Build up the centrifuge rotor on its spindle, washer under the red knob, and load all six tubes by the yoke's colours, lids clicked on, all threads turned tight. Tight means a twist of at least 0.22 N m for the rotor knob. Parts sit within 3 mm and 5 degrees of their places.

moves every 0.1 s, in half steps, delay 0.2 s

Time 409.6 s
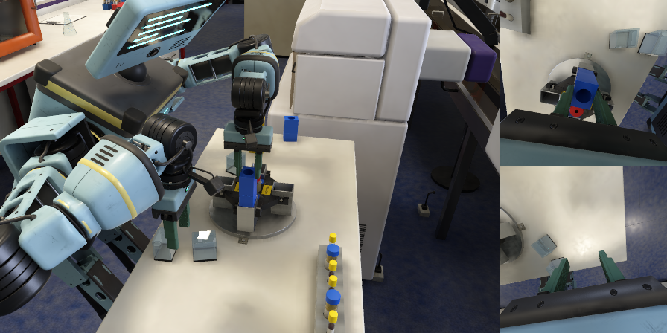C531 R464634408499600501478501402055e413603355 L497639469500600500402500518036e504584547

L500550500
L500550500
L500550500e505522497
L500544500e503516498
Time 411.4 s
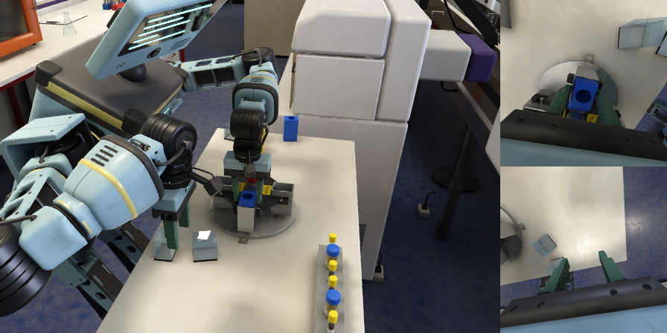C531 R464634408499600501478501402055e413603355 L497657470500600500402500518048e506593546

L504442551
L507460579e502478582
L507486600501500502515e500488599
L510500608e497500606
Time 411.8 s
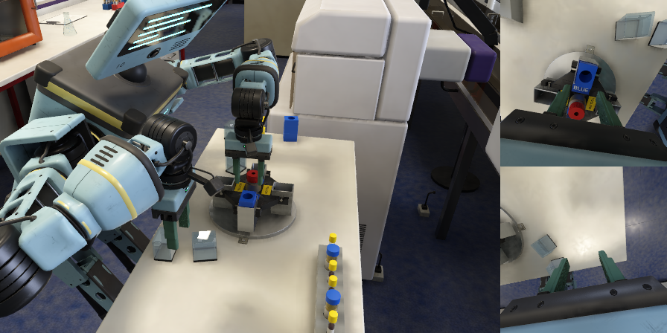C531 R464634408499600501478501402055e413603355 L498647475501600500402501518048e506588552

L510504608500502500500e491508612
L508506606e483510607
L507506607e476512609
L508504609e467514610
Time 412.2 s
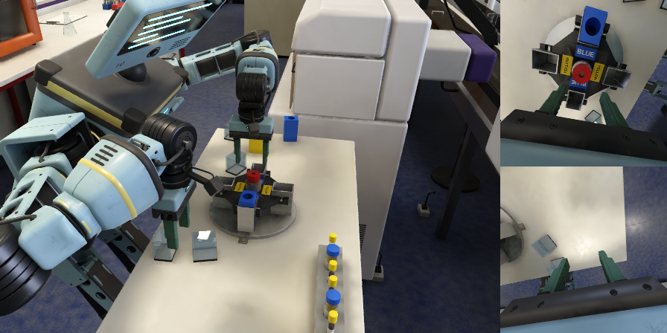C531 R464634408499600501478501402055e413603355 L500646500501600499402501519063e505587574

L510504608e458514607
L509506606
L509506606
L507506607
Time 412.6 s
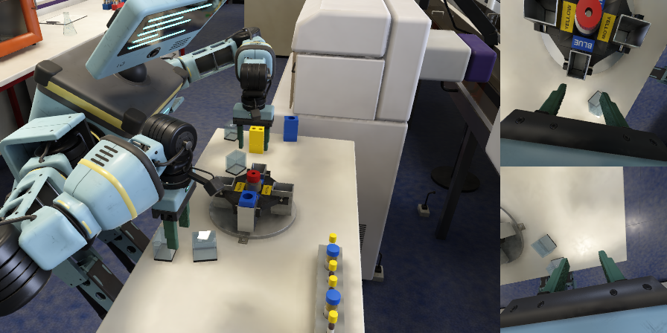C531 R464634408499600501478501402055e413603355 L502647523501600499402501519063e498590598

L508506609
L509506606
L509506606501502502500e420526574
L510504608e415522568
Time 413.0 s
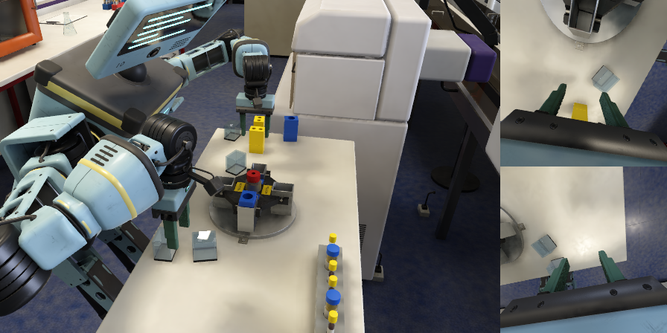C531 R464634408499600501478501402055e413603355 L503648543501600499402501519063e485597619

L509506606
L508510597
L505514585
L505520553
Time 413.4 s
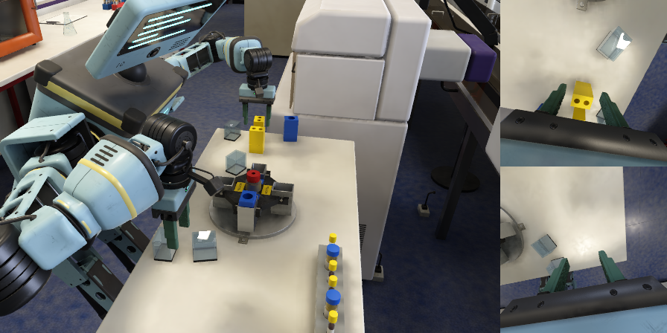C531 R464634408499600501478501402055e413603355 L505649566500600499402500520063e467602633

L501524522
L500516504
L500506500
hold
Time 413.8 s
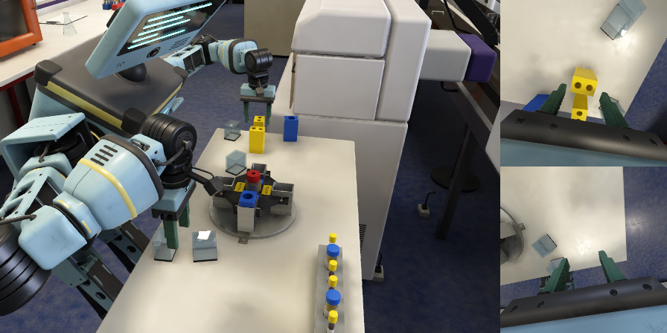C531 R464634408499600501478501402055e413603355 L506653578500600499402500520063e458607638

hold
hold
L501516497
L501534495
L501540497
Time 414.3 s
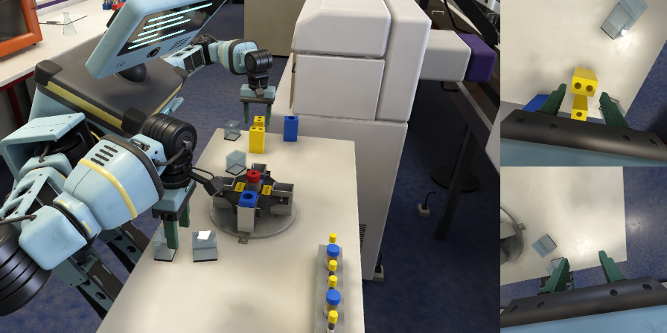C531 R464634408499600501478501402055e413603355 L506654578500600500402500520063e458607638

L500532500500502500500
L500518500
L500506500
hold
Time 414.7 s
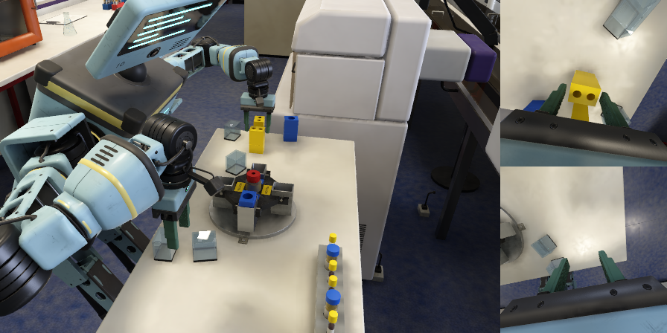C531 R464634408499600501478501402055e413603355 L506661578500600500402500521063e458608638

L500500500500500500480
hold
hold
hold
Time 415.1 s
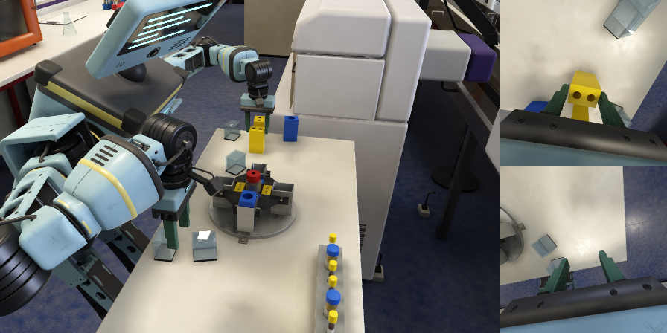C531 R464634408499600501478501402055e413603355 L506662578500600500402500521050e458608638

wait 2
L501480497500500500490
L501460490
L506444466
L511436443
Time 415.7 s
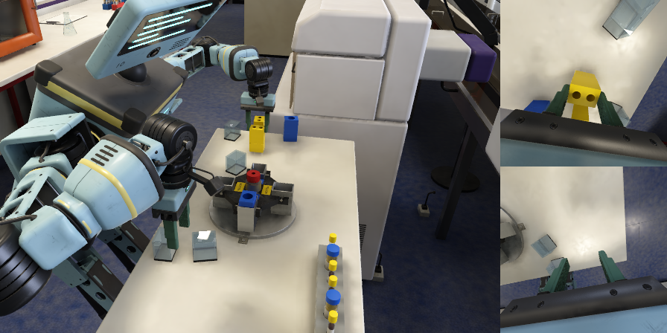C531 R464634408499600501478501402055e413603355 L507659577500600500402500521050e458608638

L515444418e571458459
L515458403
L517464398500498500500
L519468397
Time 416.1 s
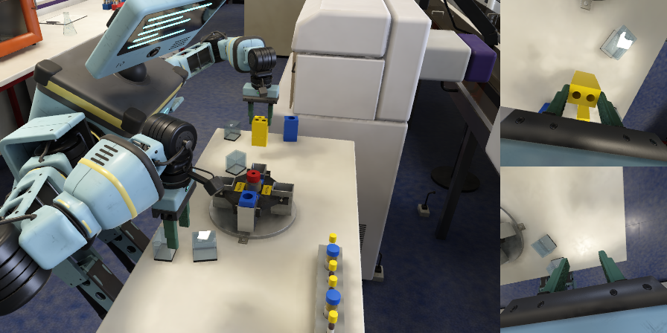C531 R464634408499600501478501402055e413603355 L509647564500600500402500521050e469602632

L519468397499500498500e572460421
L517468398e564462419
L517466398e558464413
L517466398e552466410
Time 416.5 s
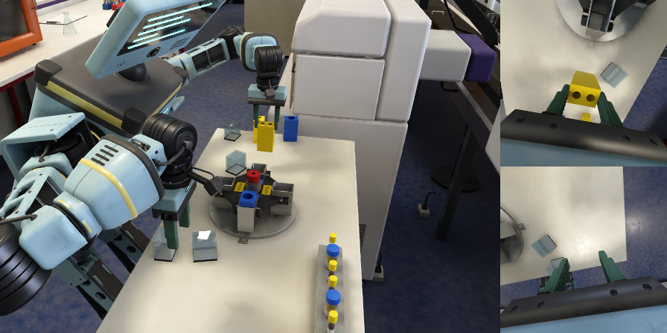C531 R464634408499600501478501402055e413603355 L512641544500600500402500520050e486594617

L517466398e543466408
L517466398e537470404
L517468398e530472401
L517468398499498498500
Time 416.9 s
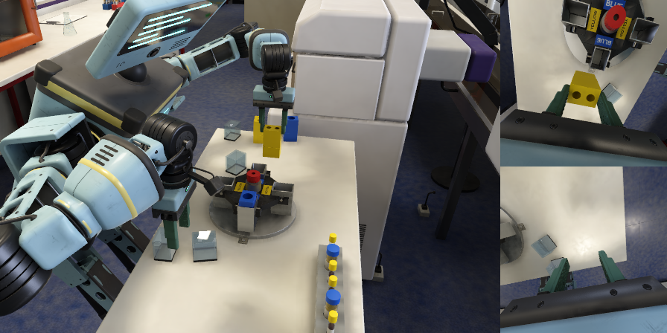C531 R464634408499600501478501402055e413603355 L516633519500600500402500520050e497586597

L518472395
L517482398
L513512416
L512540437e509512439
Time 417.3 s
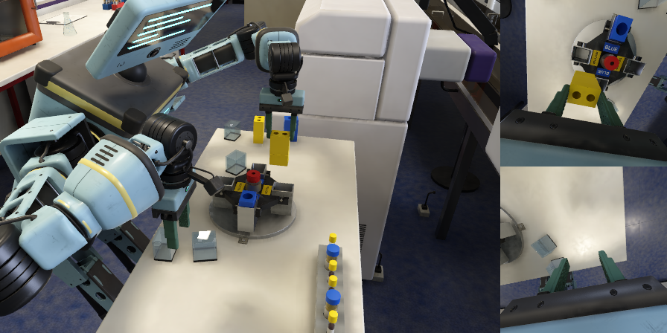C531 R464634408499600501478501402055e413603355 L519627497500600500402500519050e503581575

L509548467
L503536489
L500520500
hold
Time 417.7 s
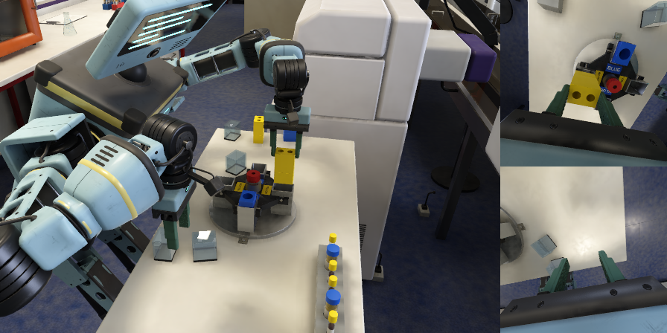C531 R464634408499600501478501402055e413603355 L521634485501600500402501519050e505583562

hold
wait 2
L499508503501500502500
L500516504
L500518504
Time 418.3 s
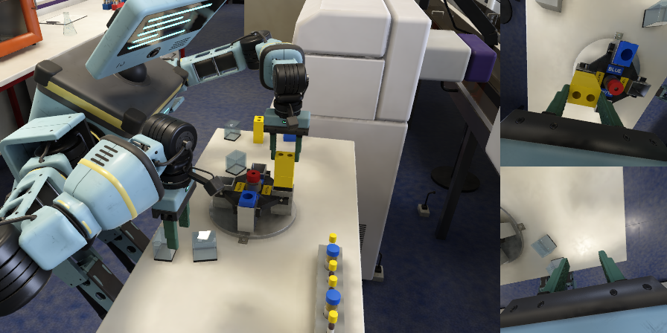C531 R464634408499600501478501402055e413603355 L521636485501600500402501519050e506585562

L501518502
L500530500
L498542501
L500550500
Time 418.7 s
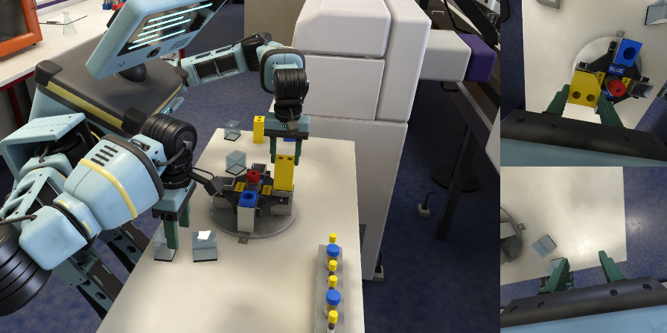C531 R464634408499600501478501402055e413603355 L522639486500600500402500520050e506587562

L500552500e504518500
L500550500
L500546500
L498534501
